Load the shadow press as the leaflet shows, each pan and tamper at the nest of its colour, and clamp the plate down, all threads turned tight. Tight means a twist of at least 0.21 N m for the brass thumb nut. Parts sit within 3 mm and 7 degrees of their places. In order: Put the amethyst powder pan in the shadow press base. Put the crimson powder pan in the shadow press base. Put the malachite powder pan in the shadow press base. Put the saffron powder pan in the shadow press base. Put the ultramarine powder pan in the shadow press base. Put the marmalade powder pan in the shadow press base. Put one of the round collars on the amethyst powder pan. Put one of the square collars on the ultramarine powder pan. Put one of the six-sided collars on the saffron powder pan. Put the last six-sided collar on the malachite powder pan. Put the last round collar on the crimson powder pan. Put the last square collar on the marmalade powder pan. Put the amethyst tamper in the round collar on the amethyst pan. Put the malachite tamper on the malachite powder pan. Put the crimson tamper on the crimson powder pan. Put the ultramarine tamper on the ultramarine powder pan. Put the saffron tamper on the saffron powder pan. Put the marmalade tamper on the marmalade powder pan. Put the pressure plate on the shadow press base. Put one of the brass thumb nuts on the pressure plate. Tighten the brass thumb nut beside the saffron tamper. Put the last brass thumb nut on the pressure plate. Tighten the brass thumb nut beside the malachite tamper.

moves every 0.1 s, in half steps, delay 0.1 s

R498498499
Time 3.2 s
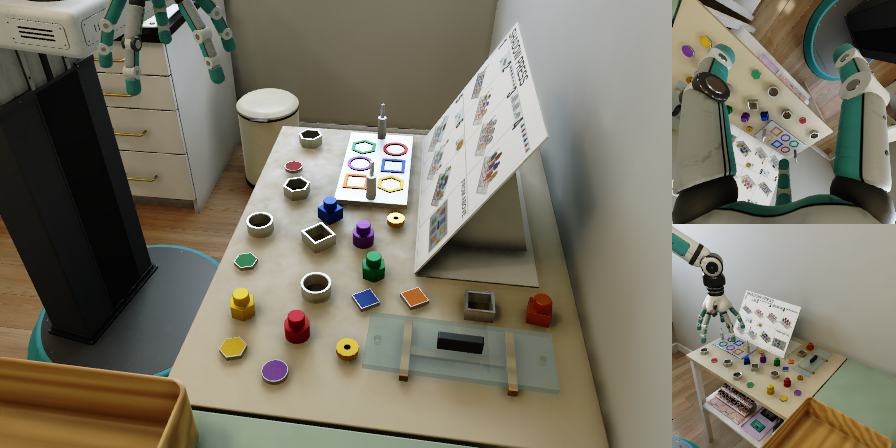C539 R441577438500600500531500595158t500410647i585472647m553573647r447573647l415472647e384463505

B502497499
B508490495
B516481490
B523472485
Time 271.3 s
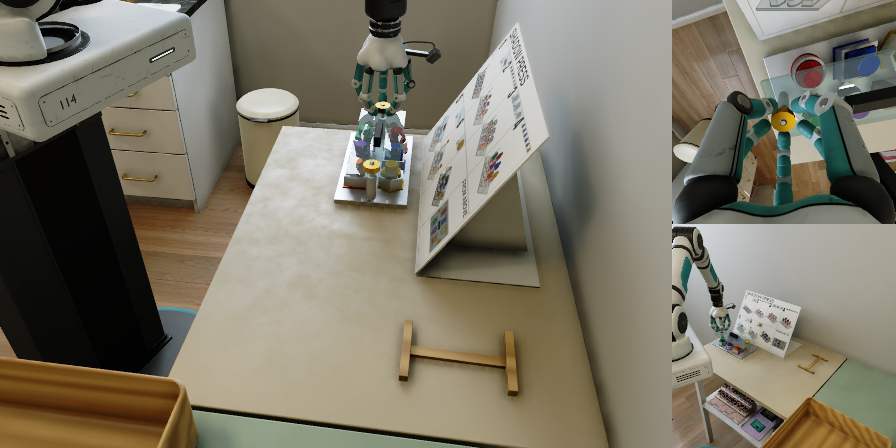C539 R522635516500600499403500477036t500474647i525492646m515522647r485521647l476492647e456502482

R497498501t500503500i498500500m498497500r501498500l502501500
R497500501502508501500t500506500i495501500m496494500r503495500l506502500
R498500499502544501500i491502500m495492500r505493500l509503500
R498498499500582500500t500501500i490503500m497495500r503496500l505502500
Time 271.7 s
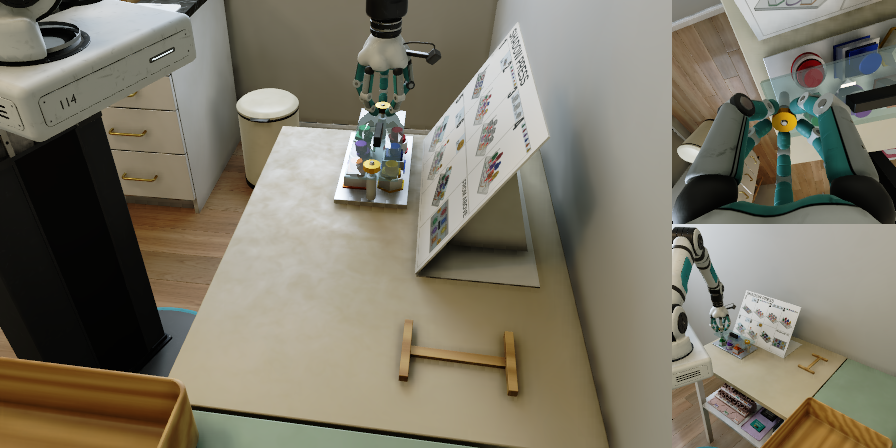C539 R522636516500600500400500491028t500478647i522493647m513518648r487518647l479493647e457502482

R498498499500598500500t500500499i500501500m499499499l501500499
R498498499500602500500t500506497i496503497m495495496r503496497l506502496
R498500499500602500500t500509496i492504494m493491494r505492495l511503494
R498498499500602500500t500511495i487506492m491488492r507489492l515504492
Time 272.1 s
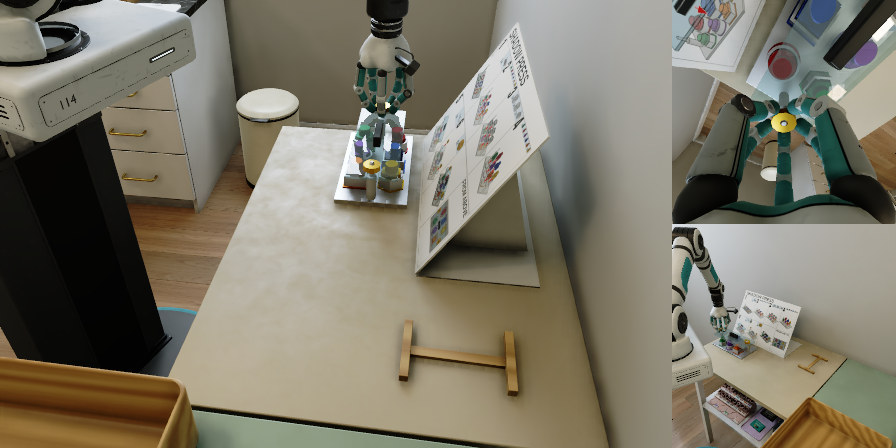C539 R522636516500600500417500555026t500478647i521492647m513517647r488517647l479494647e457502482

R496496500500602500500t500510496r507489493l514503493
R496496500500602500500i489505494
R496496500500602500500
R496496500500602500500
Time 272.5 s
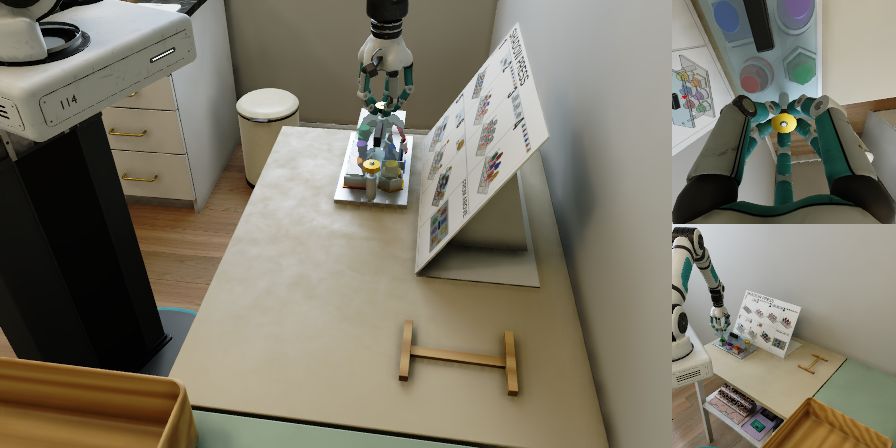C539 R522636516500600500480500598025t500479647i520493646m512517647r488517646l480494647e457502482

R497496501500602500500
R497496501500602500500
R496496500500602500500
R496496500500602500500
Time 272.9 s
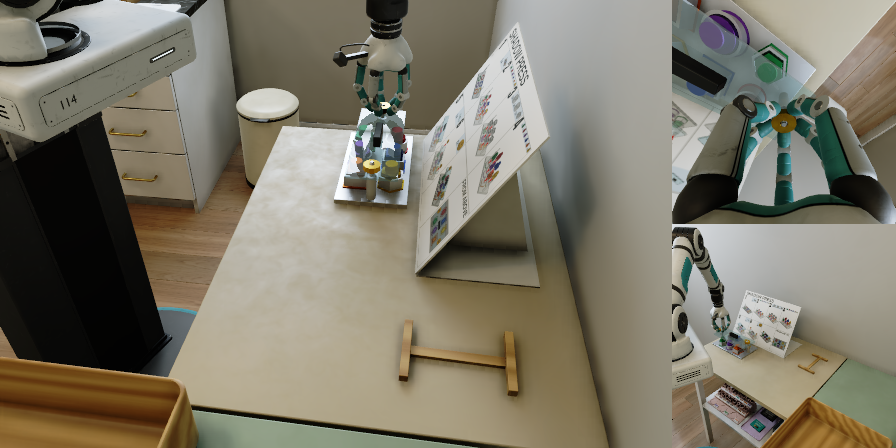C539 R522636516500600500564500577025t500480647i520493646m512517647r488517646l480494647e456502482

R497496501500602500500
R497496501500602500500
R497496501502602501500
R497496501503602499500i489506494r506489494
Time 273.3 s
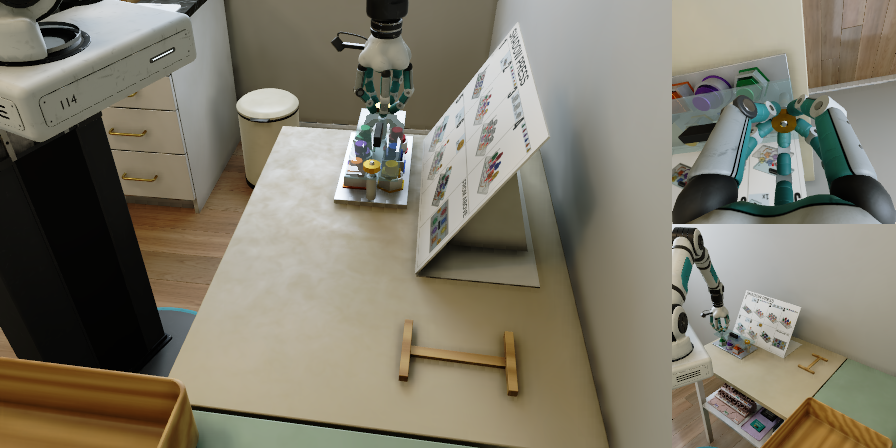C539 R522636516500600500598500519025t500480647i520493646m512517647r488517646l480494647e457502482

R497496501501602498500
R497496501500602500500
R497496501500602500500
R497496501500602500500
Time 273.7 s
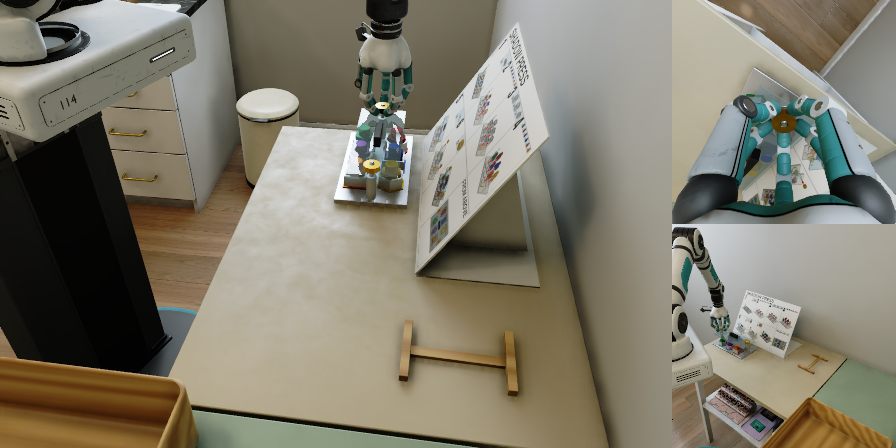C539 R522636516500600500577500436025t500480647i520493646m512517647r488517646l480494647e457502482

R497496501500602500500
R498496499500602500500
R498496499501602498500
R497496501501602498500
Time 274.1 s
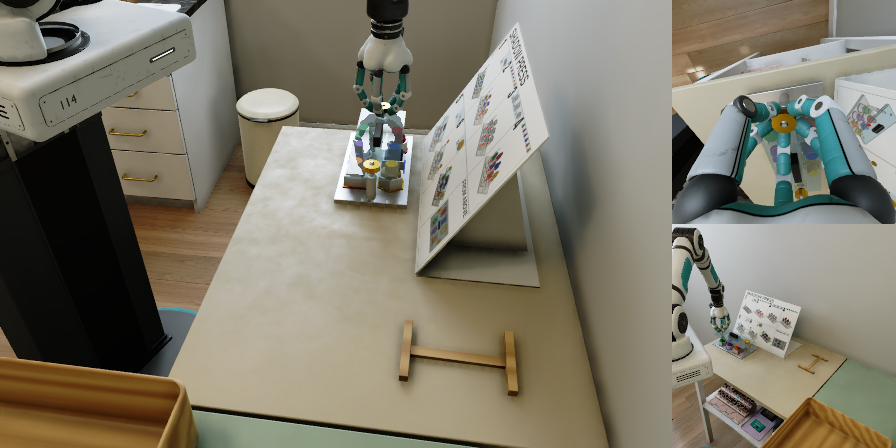C539 R522636516500600500509500400025t500480647i520493646m512517647r488517646l480494647e457502482

R497496501500602500500
R497496501500602500500
R496494500500602500500
R496494500500576500500
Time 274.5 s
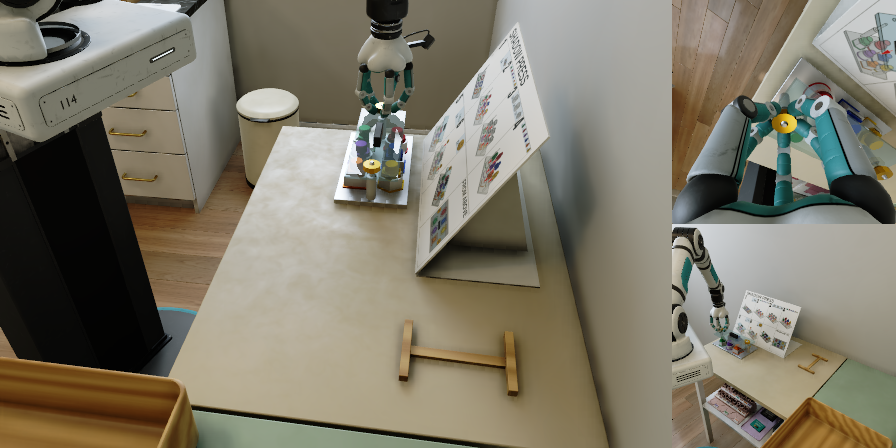C539 R522636516500600500444500417025t500480647i520493646m512517647r488517646l480494647e457502482

R498496499500534500500
hold
hold
hold
Rm492488494l513505494
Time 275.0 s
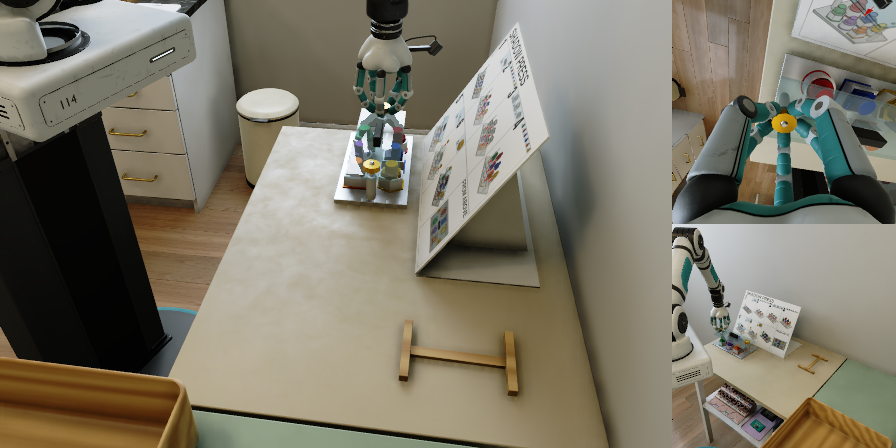C539 R522636516500600500425500434025t500480647i520493646m512517647r488517646l480494647e457502482

R497494501
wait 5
R496494498t500505498i493503497m495492496r504493496l508502496
R496494498498498499500t500501499i499501499m499499499r501499499l501500499
R496494498498486499500t500499500i501500500m500501500r500501500l499500500
R496494500500470500500m501501500r500501500
R496494500500440500500t500499500i501500500r500501500l499500500
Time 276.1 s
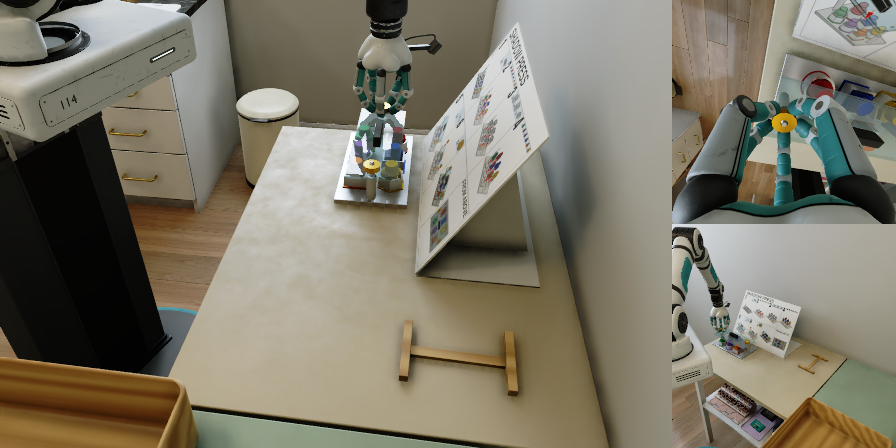C539 R522636516500600500428500430028t500478647i521493647m512519648r487518647l479493647e456502482

R496496498500414500500m501500500r499501500
R496498498500402500500t500496499i504498499m503503499r497503499l496499499
R498498499500400500500i504498499r497503500l496498500
R498498499500400500500m502502499r498502500
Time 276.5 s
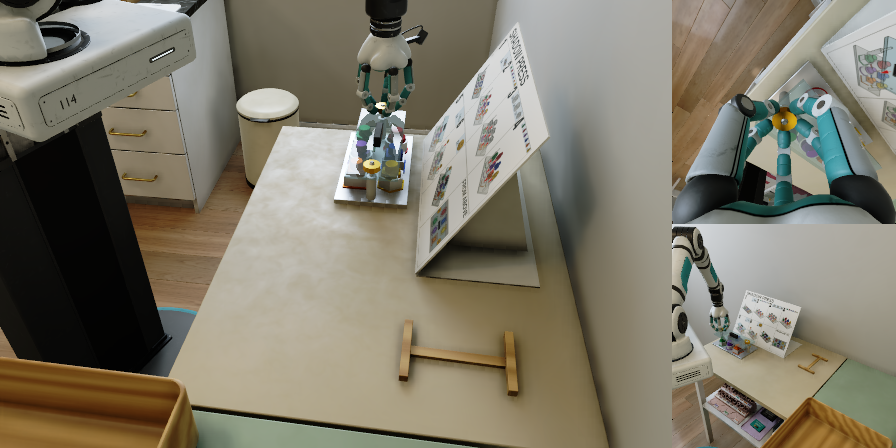C539 R522635516500600500489500401032t500476647i524493646m514520647r486519646l477493647e456501482

R498498499500400500500t500499500i501500500l499499500
R498498499500400500500i499500500
R498498499500402500500
R498498499500402500500
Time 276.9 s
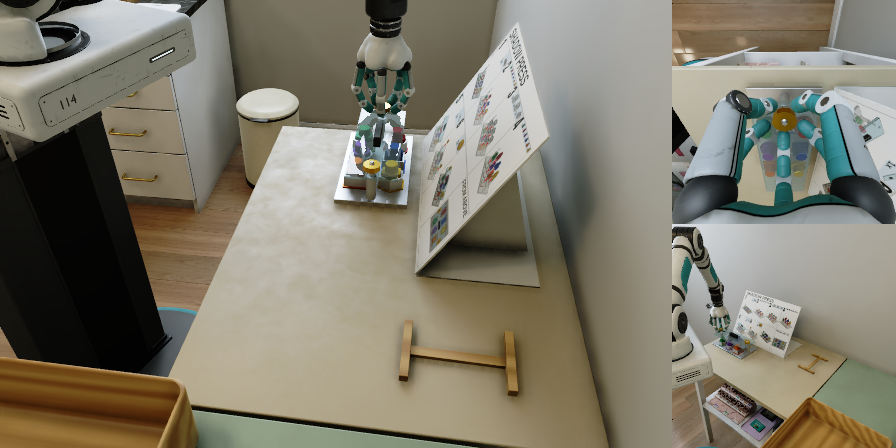C539 R522635516500600500554500416036t500474647i526492646m515521647r484521646l475492647e456501482

R496498500500400500500
R496498500500400500500
R498498499500400500500
R498496499500400500500
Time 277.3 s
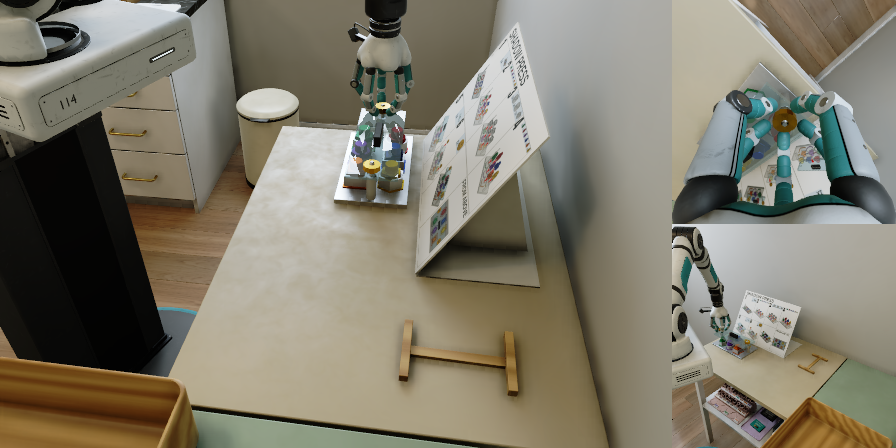C539 R522635516500600500597500477036t500474647i525492646m515521647r484521646l476492647e456501482

R498496499500400500500
R498498499500400500500
R498498499500402500500
R498498499500402500500
